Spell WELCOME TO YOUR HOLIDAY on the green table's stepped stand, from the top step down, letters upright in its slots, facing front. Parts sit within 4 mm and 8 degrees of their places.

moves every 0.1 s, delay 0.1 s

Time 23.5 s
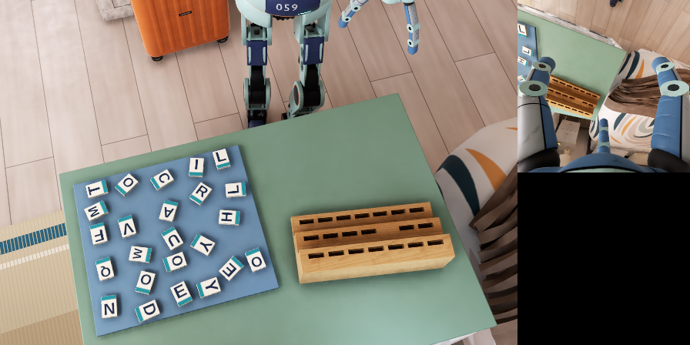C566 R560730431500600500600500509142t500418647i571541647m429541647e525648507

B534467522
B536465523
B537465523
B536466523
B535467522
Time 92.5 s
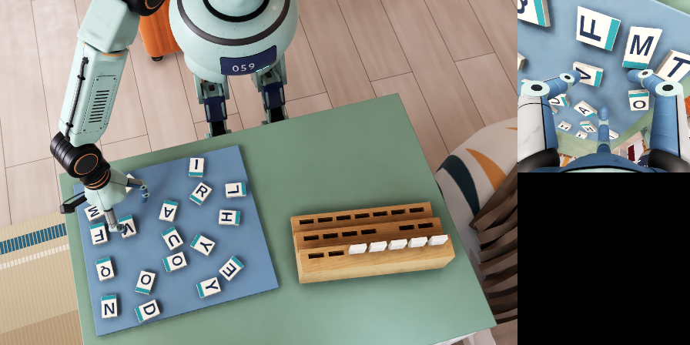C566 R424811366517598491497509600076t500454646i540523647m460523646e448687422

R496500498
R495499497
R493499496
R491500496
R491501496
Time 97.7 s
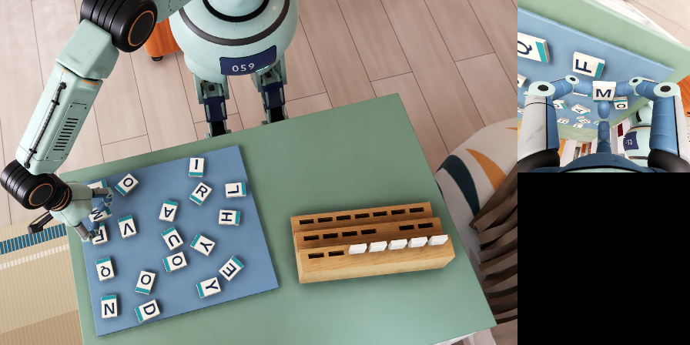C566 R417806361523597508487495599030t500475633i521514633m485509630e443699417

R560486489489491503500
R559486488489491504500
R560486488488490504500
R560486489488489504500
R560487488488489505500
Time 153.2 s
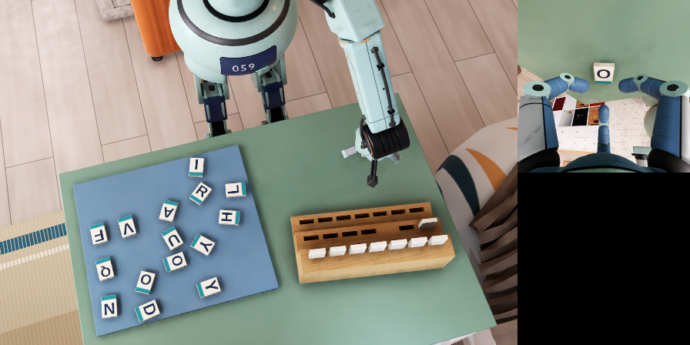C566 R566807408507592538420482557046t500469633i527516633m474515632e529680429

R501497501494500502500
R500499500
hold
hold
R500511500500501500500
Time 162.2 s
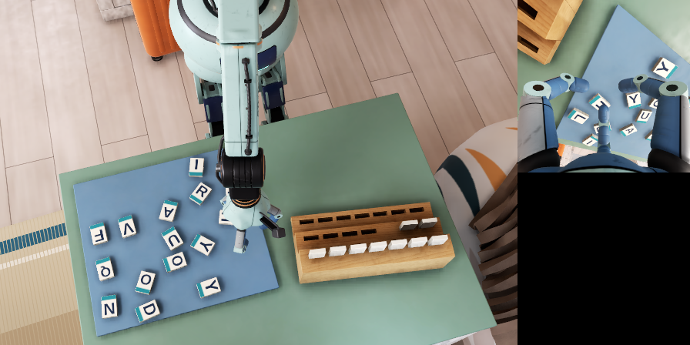C566 R488801349497600493405495468046t500469633i527516633m473516633e489681416

R456508492518487517500
R469506494514490515500
R485504497508494509500
R497502499503498504500
hold
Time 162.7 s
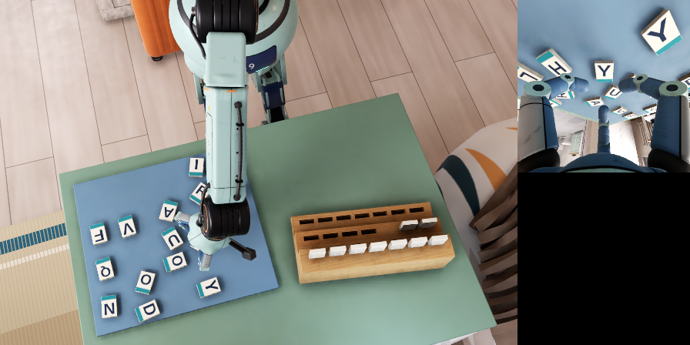C566 R469804347474595516415485449046t500469633i527516633m473516633e487693408

hold
hold
hold
hold
R501501500
hold
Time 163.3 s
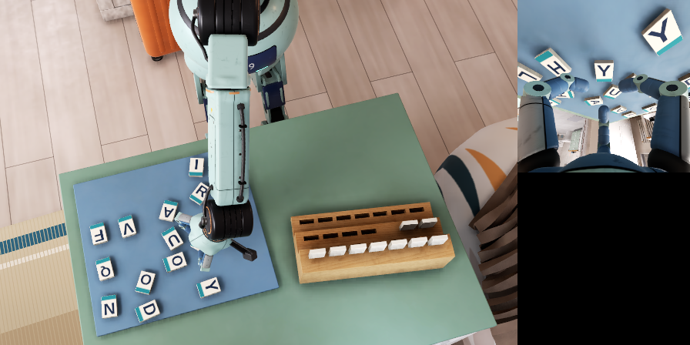C566 R470804347473595516415484449046t500469633i527516633m473516633e488693407

hold
hold
R500510500
R500521499500499500500
R500523499
R500520500
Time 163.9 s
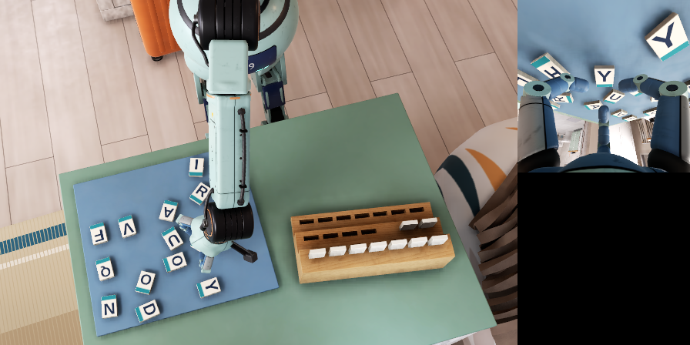C566 R470810347473595516416485448046t500469633i527516633m473516633e488698405

R500513500
R500509500
hold
R500501500
Rt500504500i495496500m505497500
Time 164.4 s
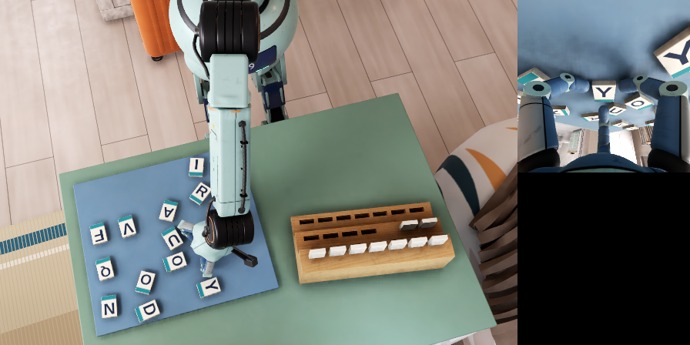C566 R470816347473595516416484448046t500469633i527516633m473516633e488700404

Rt500511500i490494500m509494500
R500501500t500510500i494496500
Rt500505500i495497500m504497500
Rt500500498i497496497m501500499
Rt500501497i495494496m502499498
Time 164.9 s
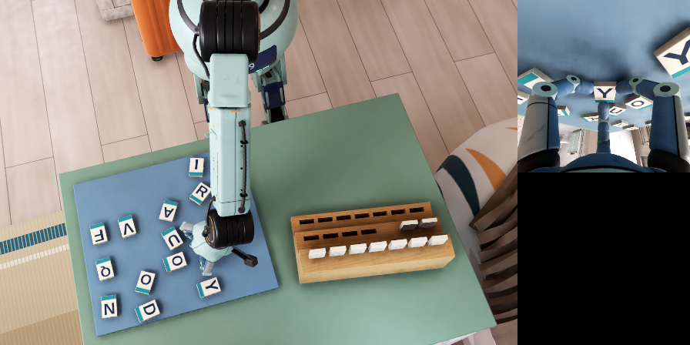C566 R470816347473595515416484448032t500476634i522515634m481510633e488700404

Rt500503497i493493495m504498497
Ri494494497
Rt500505498
hold
hold
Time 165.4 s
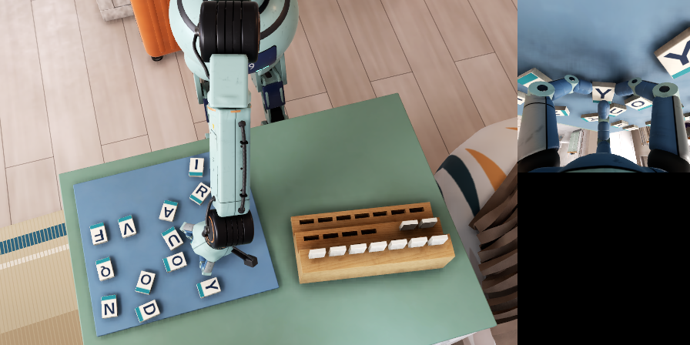C566 R470816347473595515416484448029t500474633i520514633m485509630e488701404

hold
Ri496492497
R499500500
hold
hold
R500500500
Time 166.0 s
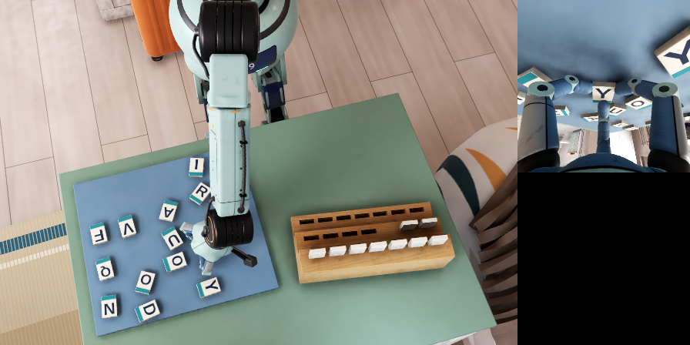C566 R470816347473595515416484448029t500474633i520514633m485509630e488701404

hold
R500499500
R500496500
R500493500
R500487500
R502481500499501499500i496492496
R513480501493506494500
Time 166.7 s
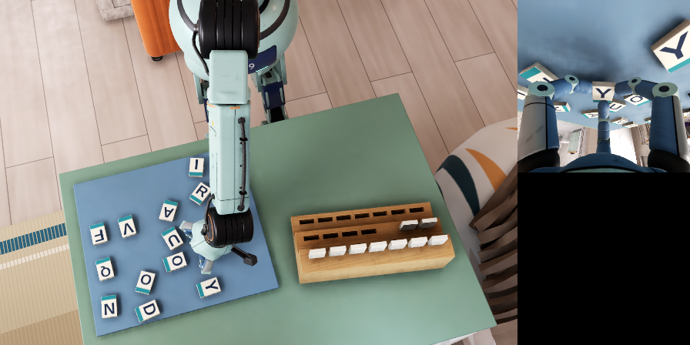C566 R470811347473595515416484448029t500474633i520514633m485509630e488697406

R525482502487512489500
R538481504483517486500
R547480504481519485500
R552480503481518485500
R554482503483517485500
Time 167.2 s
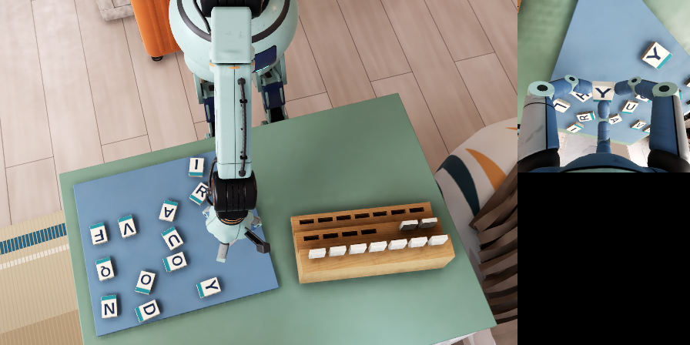C566 R489801348496600491403494476029t500474633i521513633m485509630e491678418

R557484504484517485500
R557486504484516486500
R557487503485515487500
R558488503486515488500
R558490503487515488500
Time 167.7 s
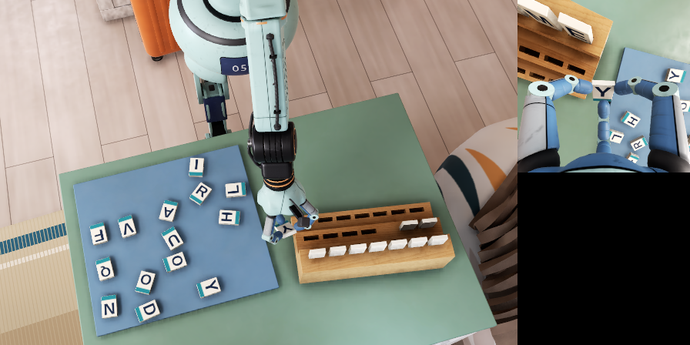C566 R520793349513591461402516506029t500474633i521513633m485509630e502668429

R560492503487516487500
R562494503486517486500
R560496503486517486500
R552499503487517487500
R539503501489514490500
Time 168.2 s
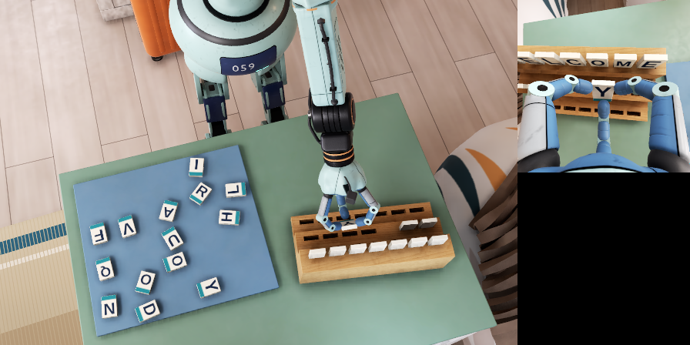C566 R552789351517574435415544528029t500474633i521513633m485509630e519670433

R522511497493508495500
R507516494
R500511495
R499504498500500499500
hold
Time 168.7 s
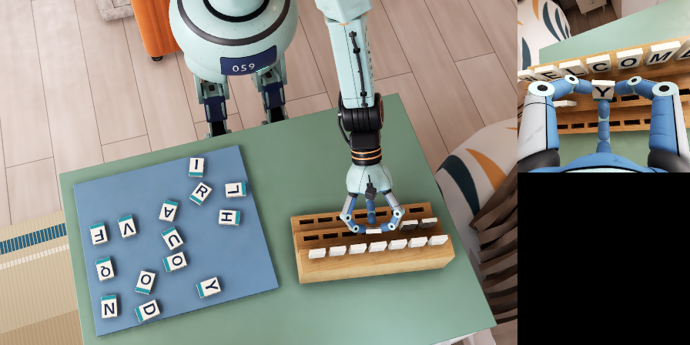C566 R559794349514567428421552533029t500474633i521513633m485509630e525676430

hold
R499506501500497500500
R498513502501495500500
R497512500500497500500
R497506498496499500500
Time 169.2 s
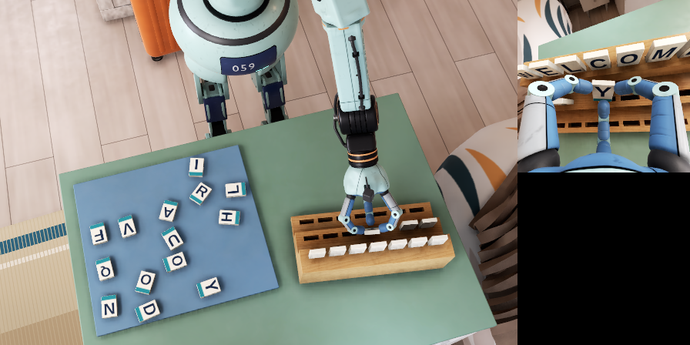C566 R559798349517568429420552530029t500474633i521513633m485509630e524678428

R497504501488500500500
R498504505480500500500
R500505507475499501500
R501506508476499503500
R501504506485499503500
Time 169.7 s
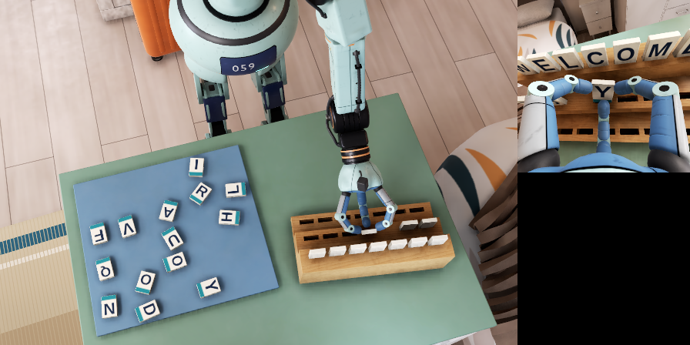C566 R558799351518543412419558512030t500474633i521513633m485509630e532690423

R500501502494500501500
hold
R500500500499500500500
hold
hold
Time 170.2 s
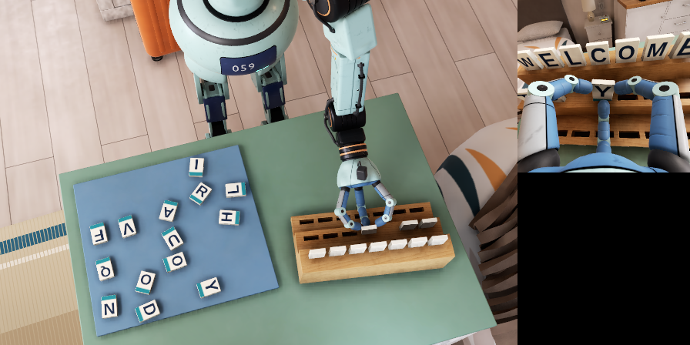C566 R558799351518535408418557506030t500474633i521513633m485509630e534693423

R501501504503499505500
R501502507506498509500
R502502505507499510500
R503503501507500509500t500504498i497495498
R502502500507500506500t500501499i499498499
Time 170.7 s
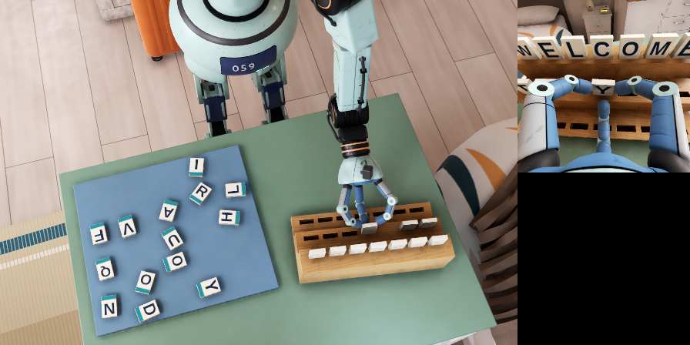C566 R559801353514544411412546509030t500474633i521513633m485509630e534689426

R501501500505500504500t500499500i501501500m499501500
R500501500503500502500t500497500i502502500m497502500
Rt500494500i504503500m495503500
Rt500496500i504502500m492505502
Ri503501499m492504502
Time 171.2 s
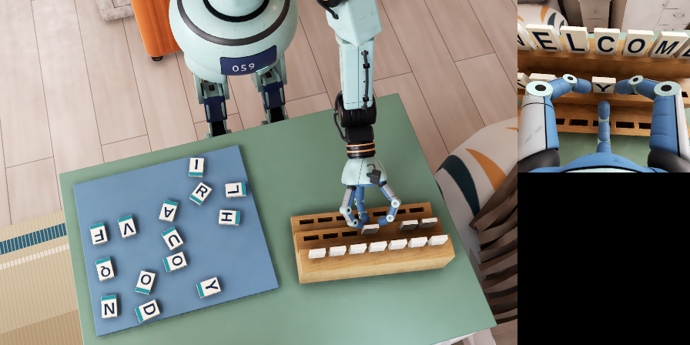C566 R559801353512550414409541511037t500470633i524514633m482511630e533687426

Rt500501499m494503502
hold
R500499500m498501501
R500496504
R499490508
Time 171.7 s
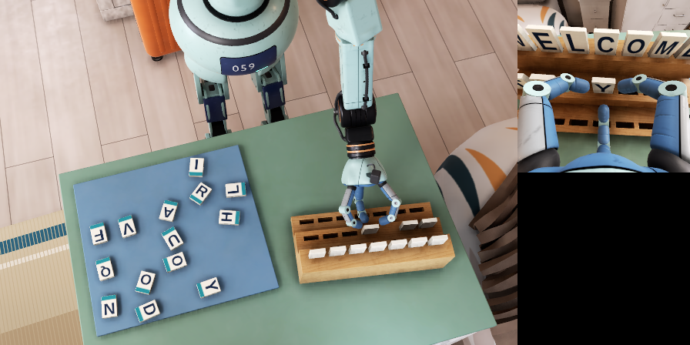C566 R559801354512550414410541511044t500470632i526515632m475514632e533686427

R499482511
R495476511501500502500t500497503i506504506m493504506
R478478501505496509500t500491510i514508514m486508514
R459484490509491518500t500486514
R445489484511489521500
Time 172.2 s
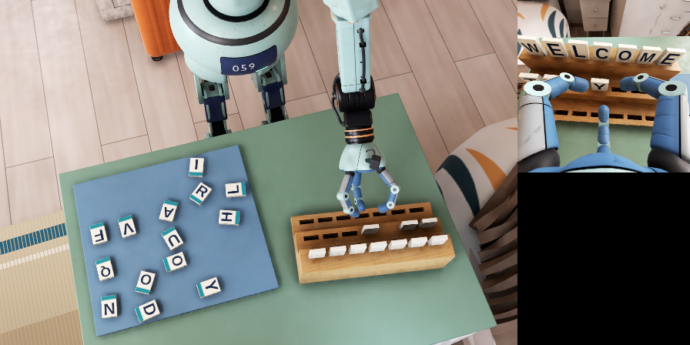C566 R552791357511555417406532509062t500464639i535520642m465520642e524674432

R438491482511488521500
R435494482511488520500t500498501
R436497482511490518500
R436499481510490516500t500498499
R436501481510489515500t500499500
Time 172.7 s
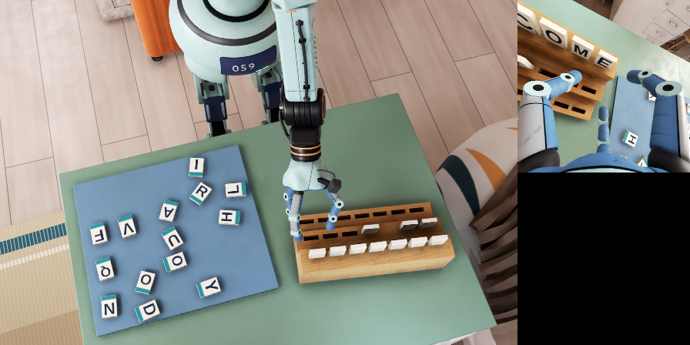C566 R518788347503573432401495490075t500455647i540523646m460523646e502667431

R435503481510488514500
R435504482510487514500
R435506482510486514500
R437507482510486514500
R434508482511484515500
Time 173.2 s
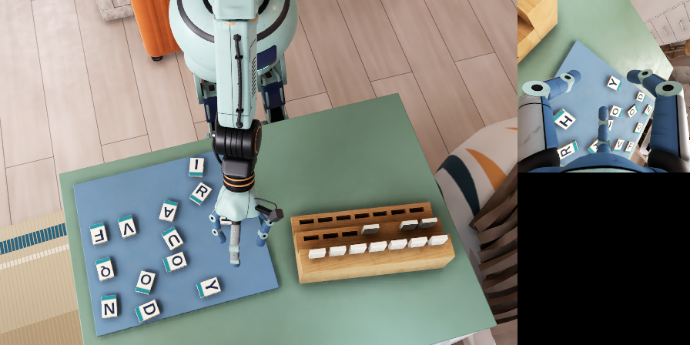C566 R483791336497585447411473462076t500454647i540523646m460523646e486671424

R434509483512482516500
R434510483513479517500
R438511482514478517500
R450510485513479514500
R463508489511482511500
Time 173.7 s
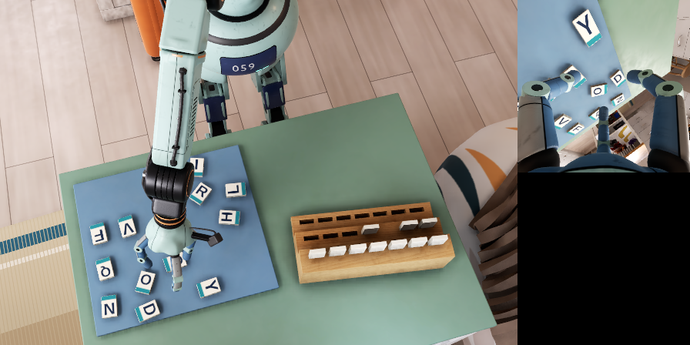C566 R449796327488593465443465426076t500454647i540523646m460523646e471685414

R480504494507490507500
R494501498
hold
R501500500499500500500
hold
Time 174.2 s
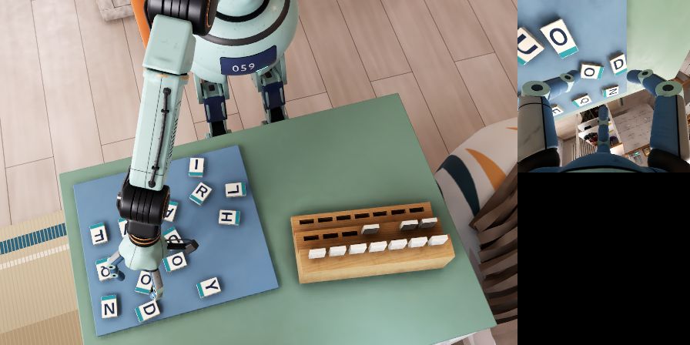C566 R441798325485595472456468416076t500454647i540523646m460523646e469689412

hold
R501511500
R501521500
R500524501
R500519500
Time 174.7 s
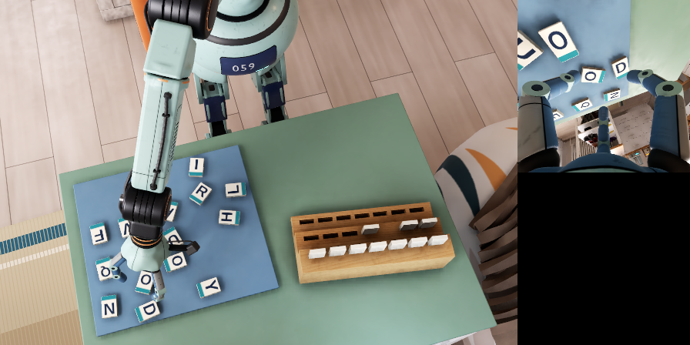C566 R441804325485595471456467416076t500454647i540523646m460523646e469693410

R500514501
R501509500
R502505501
R503502501
R504500502
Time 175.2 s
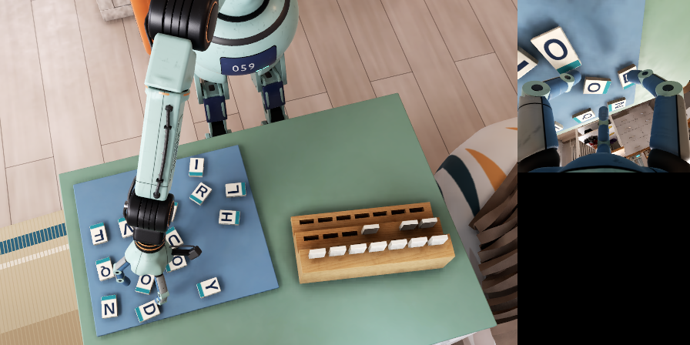C566 R442810325485594471456467416076t500454647i540523646m460523646e469695409

R505500502
R507500502
R508500503
R509500504
R509499503
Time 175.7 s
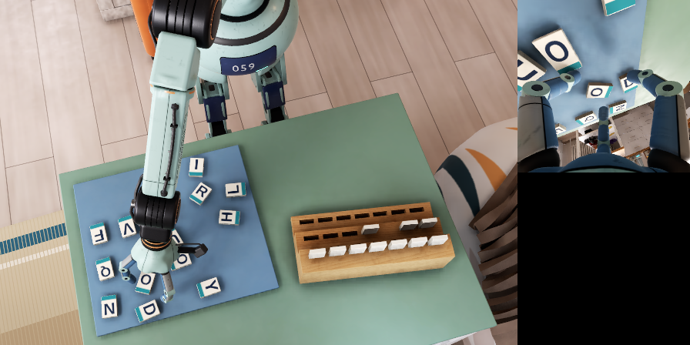C566 R445810327485594471456467417076t500454647i540523646m460523646e471693409

R506499502
hold
R500501500
hold
R500499500
R499492500
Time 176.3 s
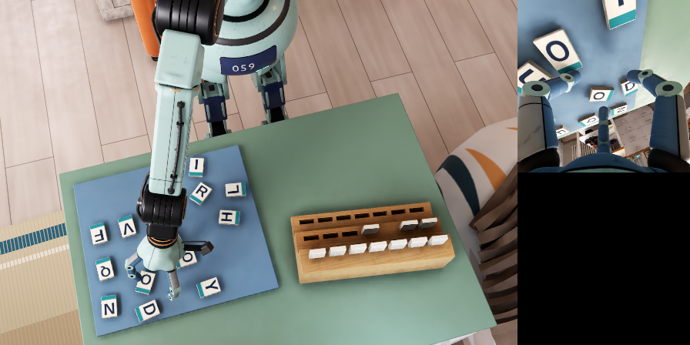C566 R447810327485594471456467416076t500454647i540523646m460523646e472693409

R500486501501499501500t500505496i495497496m507496493
R507486507505495503500t500510492i490494489m512493487
R516490513509490506500t500512488i488493487
R523495518512487509500t500510493i497498499m501499500
R526498521513486510500t500504499i496498500m503499501
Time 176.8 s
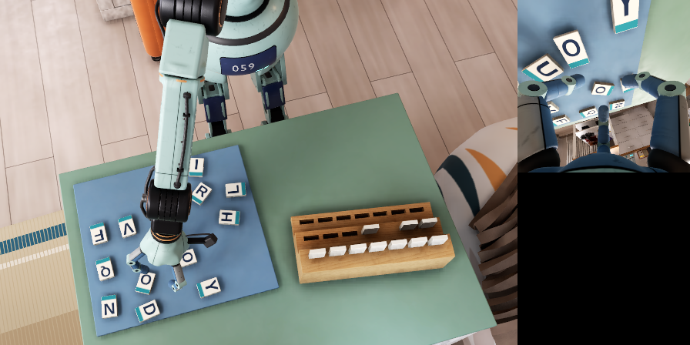C566 R452804332481596478467473410051t500465637i529517636m472516635e477688412

R523501518512487509500t500498501i498499497m501499498
R516503513509490508500t500498498i498499494
R508502506505495505500t500501495i499500495
R503501502t500502498i501500500m500500499
Rt500504499i496498500m504498499
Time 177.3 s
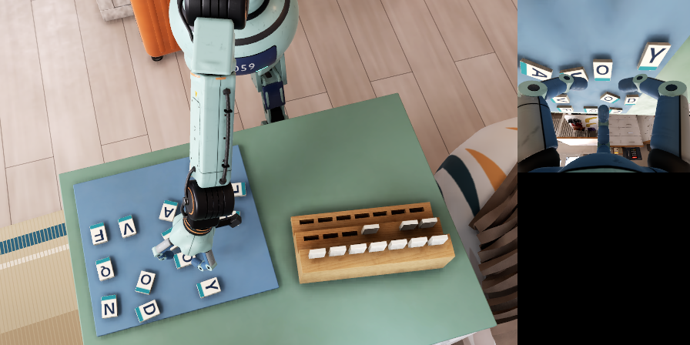C566 R460804339471595488487484402048t500467634i527516633m473515633e484687411

Rt500501500i499499499m501500499
R500502500t500501500i496498497m504498498
R500511501t500499499i501501499m499501499
R501520501500502500500i502501500m498501500
R501522500t500500499
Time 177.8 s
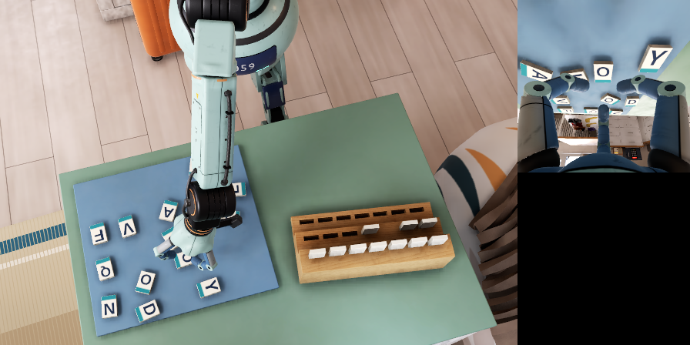C566 R460808340471595489486484402043t500469634i525515632m475514632e484690410

R501519500
R500514501
R500509500
hold
R500501500
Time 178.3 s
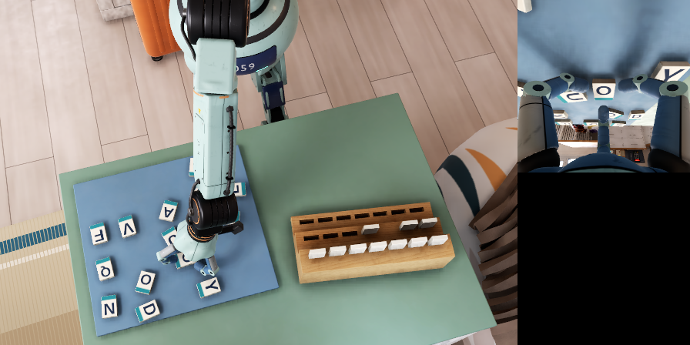C566 R460816340471595489485484402046t500469633i527515632m473515632e483694407

Rt500505500i495497501m505497501
Rt500511500i491495501m509495501
R500501500t500507500i491495500m509495500
Rt500505500i495497500m505497500
Rt500500498i498497497m501500498
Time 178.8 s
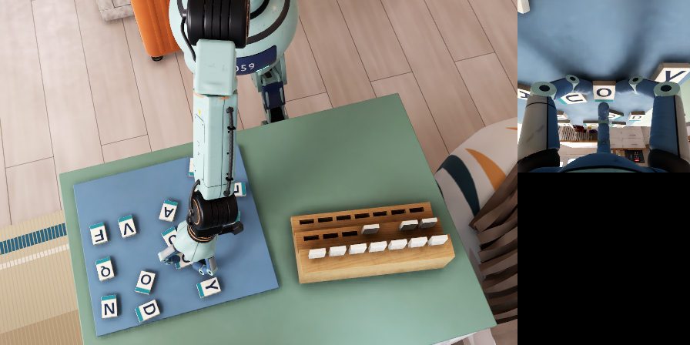C566 R460816340471595489485484402033t500475634i521514634m481511633e483694407

Rt500502497i496495496m502499497
Rt500504497i494494495m503498497
Ri495494497
Rm503498499
hold
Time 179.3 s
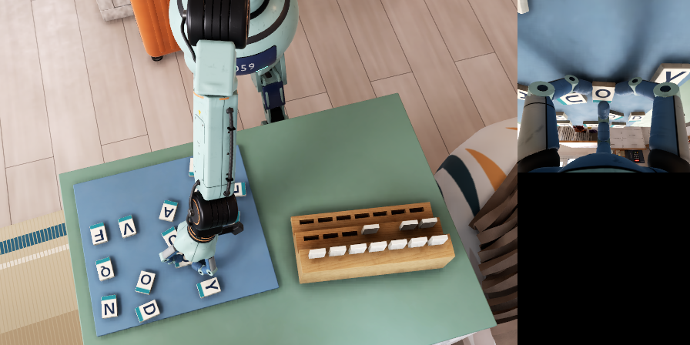C566 R460816340471595489485484402030t500474633i520514633m484509630e483694407

hold
R500496500
R500492500
R500486500
R502482500499502499500
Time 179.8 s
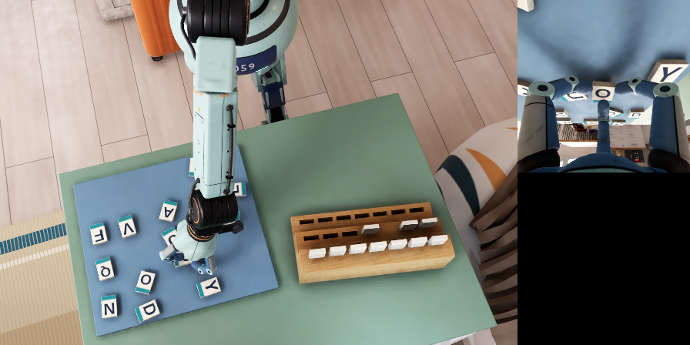C566 R460812340471595489485484402029t500474633i520514633m486508629e484692408

R510483501494509495500i496493497
R521487503489517491500
R530487504486523487500
R536485505485526484500
R541485506485526483500
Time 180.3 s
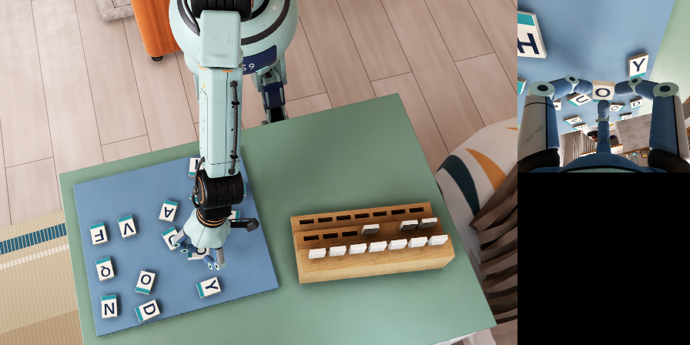C566 R473804341483596478450472418029t500474633i520514633m486508629e486681415

R545485506486525482500
R548485506487525480500t500505497i497492497
R550486506487525479500
R552487506488525479500
R555487507489525479500
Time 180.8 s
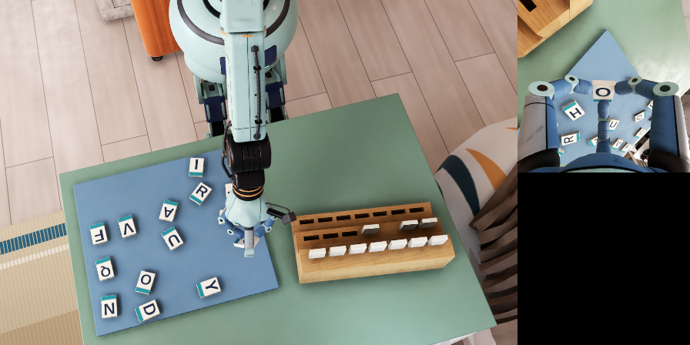C566 R500796344502591458410483459029t500474633i521513633m486508629e494671425

R557488507490524478500
R558490507491524478500
R559491507492525477500
R557493507492525477500
R553495506492524477500
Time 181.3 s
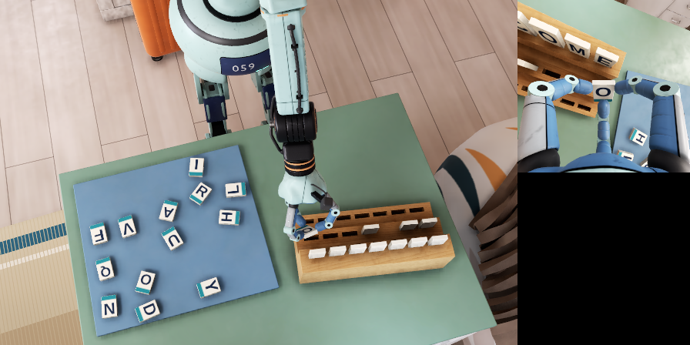C566 R531790348513578439402520506029t500474633i522513633m486508629e507668431

R548498505493524477500
R538500504494520480500
R527502503495516484500
R514510498497509491500
R505516494
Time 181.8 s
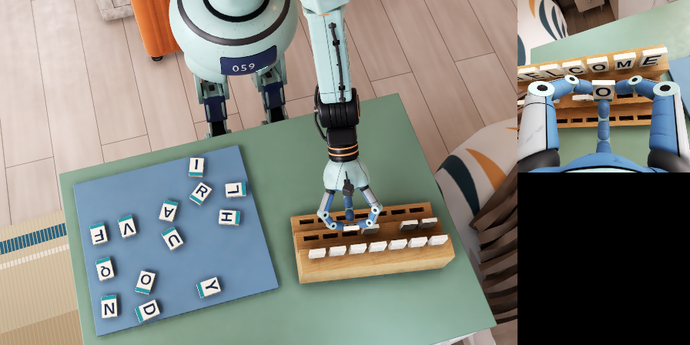C566 R549791349514568428421551533029t500474633i522513633m486508629e518672431

R501512495
hold
hold
hold
R499507500500499499500
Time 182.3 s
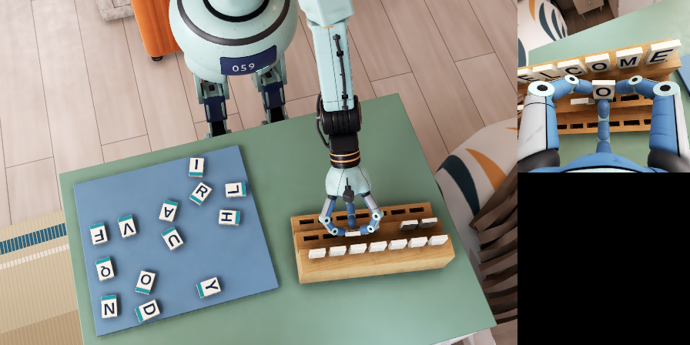C566 R549794348514567427421552533029t500474633i522513633m486508629e519675428

R499513501
R498511500499499499500
R498506499496499499500
R497504501488500500500
R498505505480500500500
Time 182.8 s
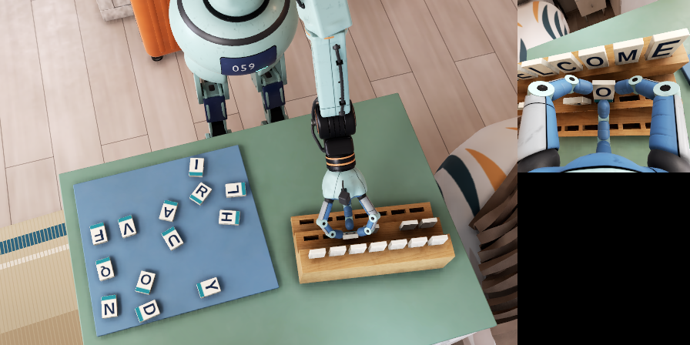C566 R548799348516561422421555527029t500474633i522513633m486508629e521680425

R500505507475499502500
R500506508476499503500
R500504506484500502500
hold
hold
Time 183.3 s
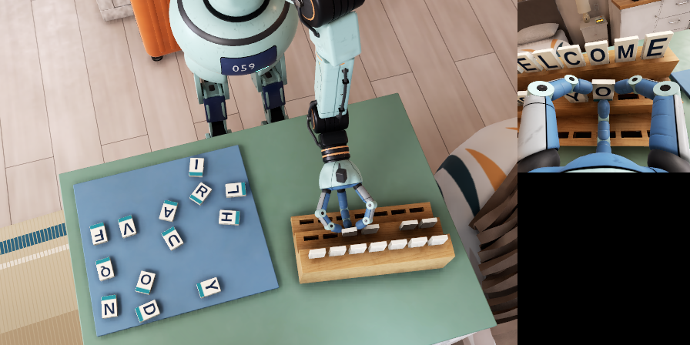C566 R548800350516534407420559508029t500474633i522512633m486508629e529692419

hold
R501501503503499505500
R501503506507498509500
R501503505509499509500
R502502502509500508500t500504498i496495497
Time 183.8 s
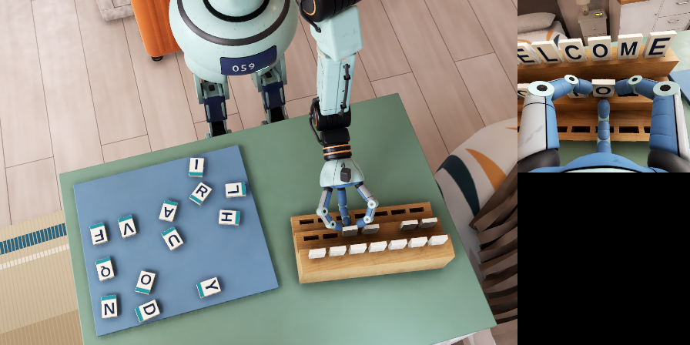C566 R548801352514543411414550511029t500474633i522512633m486508629e528689422

R502501500507501506500t500501499i499498499
R501502500505500504500t500499500i501501500m499501500
R501501500503500502500t500497500i503502500m497502500
Rt500494500i505503500m495503500
Rt500496500i504502500m491505502
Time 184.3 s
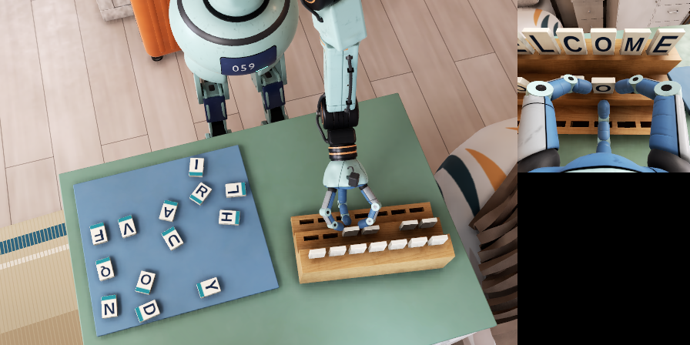C566 R549801352510550414411543515035t500471633i525514633m484509629e528686424

Ri502501500m491505503
Rt500501500
hold
R500500500m498501501
R499496503i499500499
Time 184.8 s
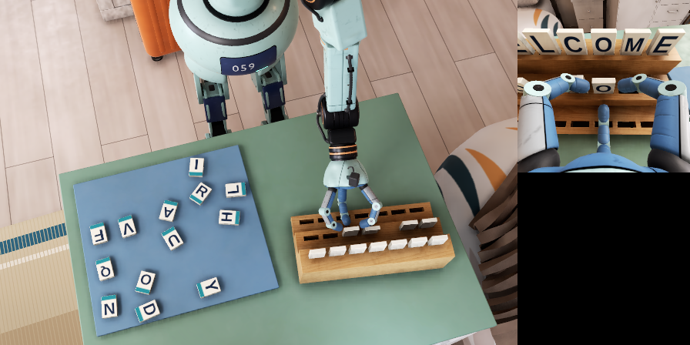C566 R549801352510550414411543515044t500470633i527515633m475514632e528686424

R499491508
R499482511
R496476511502500501500t500499500i501501500m498501500
R480484506510498502500
R462495499518496504500m499501500
